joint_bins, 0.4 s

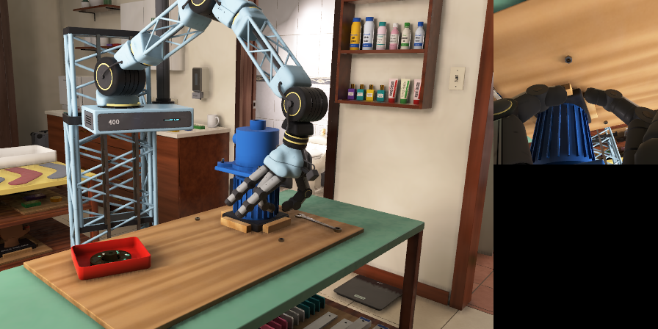R joints -23 58 -12 75 10 61 102, 785 192 894, -21 -8 -97, -4 -99 9, 22, tips 0 -24 158, 30 124 157, 0 22 160, -30 124 157. Torso joints 565. Base. Camera 1687 -441 1240, -84 50 -21, 51 86 2

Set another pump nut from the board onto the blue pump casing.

124 138 127 125 123 114 124 37 128 128 128 128 128 128 128 128 128 128 128 128 128 128 128 128
